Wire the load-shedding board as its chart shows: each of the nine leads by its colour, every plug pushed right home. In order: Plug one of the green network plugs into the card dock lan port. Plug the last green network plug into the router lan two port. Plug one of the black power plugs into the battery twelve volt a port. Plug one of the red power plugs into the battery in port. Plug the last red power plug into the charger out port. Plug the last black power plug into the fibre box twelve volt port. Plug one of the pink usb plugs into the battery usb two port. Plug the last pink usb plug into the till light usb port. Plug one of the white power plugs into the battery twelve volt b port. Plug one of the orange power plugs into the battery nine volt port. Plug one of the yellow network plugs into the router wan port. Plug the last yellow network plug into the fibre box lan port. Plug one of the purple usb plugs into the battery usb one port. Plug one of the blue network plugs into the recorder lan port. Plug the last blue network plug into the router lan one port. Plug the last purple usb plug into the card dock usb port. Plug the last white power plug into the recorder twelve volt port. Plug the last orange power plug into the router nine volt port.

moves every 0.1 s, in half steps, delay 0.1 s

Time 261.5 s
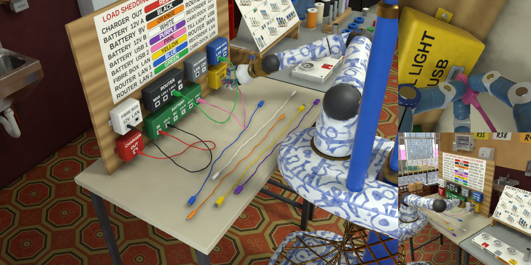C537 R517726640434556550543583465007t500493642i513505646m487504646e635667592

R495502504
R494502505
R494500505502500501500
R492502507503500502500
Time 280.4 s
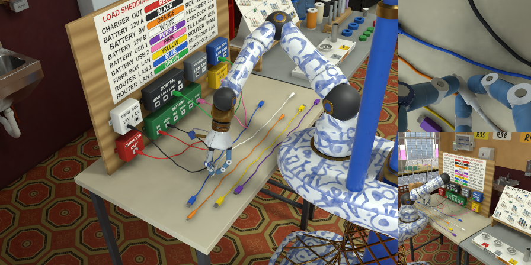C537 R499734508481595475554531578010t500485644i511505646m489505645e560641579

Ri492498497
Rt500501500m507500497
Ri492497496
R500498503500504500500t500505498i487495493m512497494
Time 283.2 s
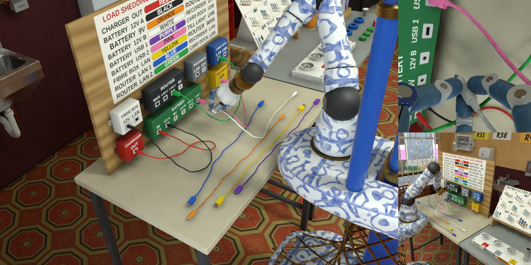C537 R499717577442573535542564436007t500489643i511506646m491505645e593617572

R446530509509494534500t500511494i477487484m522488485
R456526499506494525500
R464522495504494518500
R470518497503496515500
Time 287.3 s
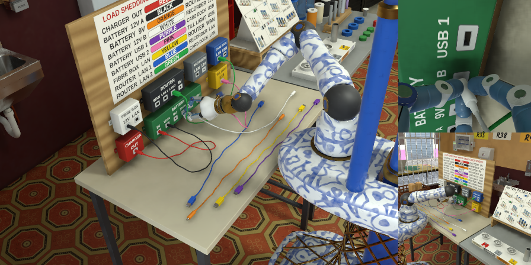C537 R475726585418539541514583446006t500490642i510506645m490505645e584658596

hold
R490500510
hold
R499502502500500500500
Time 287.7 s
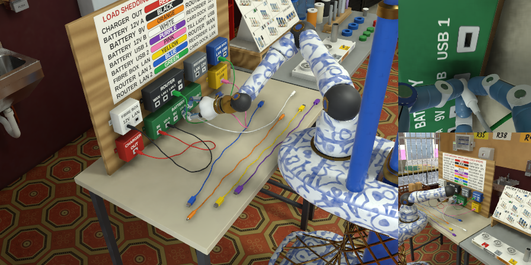C537 R474726585418539540514583446006t500490642i510507645m491505645e584658596

hold
R498500503
hold
R500500500
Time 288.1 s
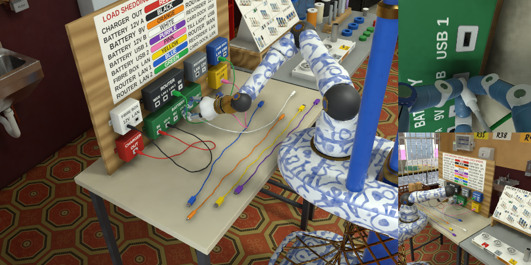C537 R475726584417540540514583446006t500489643i510506646m490504645e584658596

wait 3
R499500502m522489485
R496500505t500507497i482490489m517492489
R493498510t500498501i495498496m504499497
R490498510502502501500t500490504i506504501m493506501
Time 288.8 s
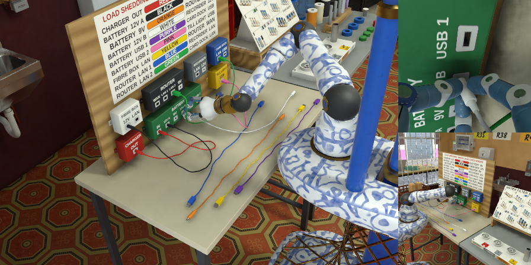C537 R475726584417539540514583446006t500489643i510506646m490504645e584658596

Rt500488504i509505501m491507502
Rt500487504i510504501m490506501
Rt500484505i506503501m494504501
Rt500483506i502501500m498501500
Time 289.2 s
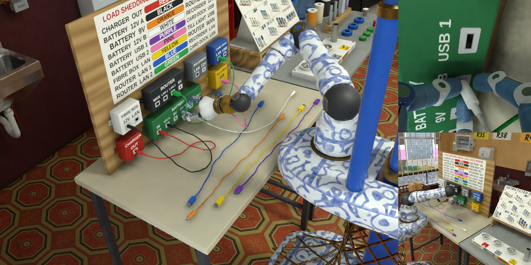C537 R474726585418539541513584447019t500488642i517510646m483510646e584658596

Rt500481507
R495498506t500480507
R498498506t500479508
R498498506t500477508
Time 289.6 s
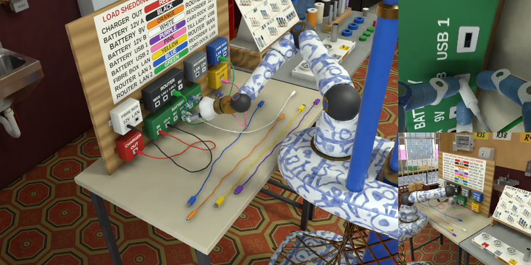C537 R474726585417539541513584447024t500485643i520511646m481511646e584659596

R496498505t500477507
R496498505t500477507
Rt500477506
R497498508t500477506
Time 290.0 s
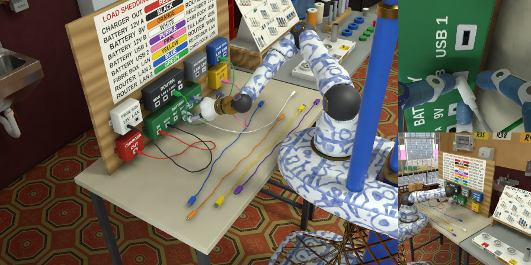C537 R475726584417539541513584447027t500481645i520511646m481511646e584659596

R498496506
R500496503t500478506
R503496500t500481505
R512494494498502499500
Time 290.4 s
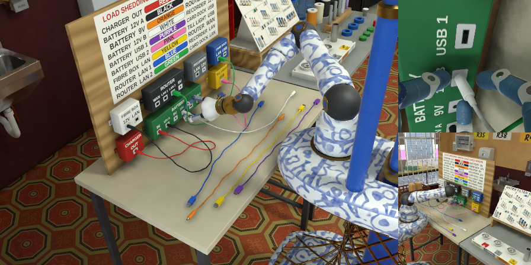C537 R476726583417539541513584447031t500474648i520511646m481511646e585658596

R524488488498502496500t500488503
R534476486495508486500t500496501
R543466483491518476500t500511498
R548460484485522463500t500516496
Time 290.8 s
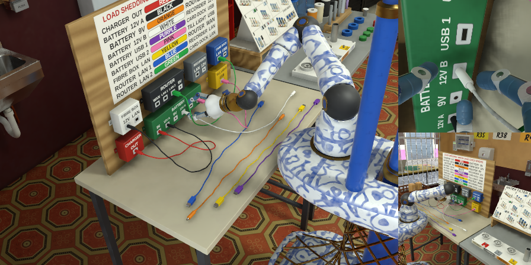C537 R483722581422545544516581444040t500461651i520511646m481511646e587653595

R551454486482522454500t500515496
R553448480479520449500
R550448470477514447500e516392417
R544452453475502451500e518432441
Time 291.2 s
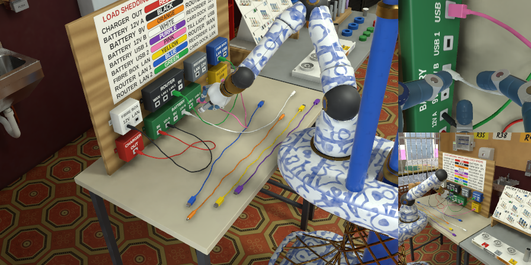C537 R495713578449573547530565431029t500477647i520511646m481511646e588626581

R539458436474490455500e514466468
R529468419478474460500e505492494
R515480411480460467500e490514513
R502492408485452473500e477524520
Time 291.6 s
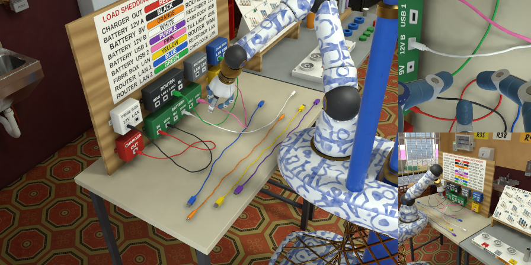C537 R503706562471591529555541428029t500478647i520511646m481511646e591617572

R495498408489446479500e464528520
R490504404491442483500e452530516
R485508401494440485500e440530512
R481510397497442490500e432526501
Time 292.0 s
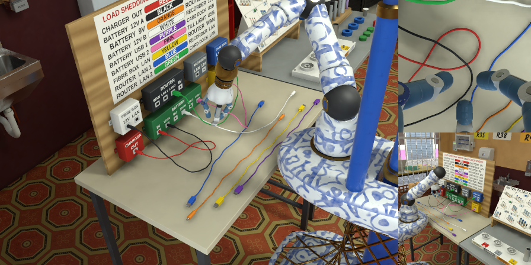C537 R501706541477597511585526454029t500478647i520511646m481511646e584622576

R480510394498444493500e426524491
R479512393498444496500e424524484
R477514389498444496500e418526475
R475516388500442497500e415532470
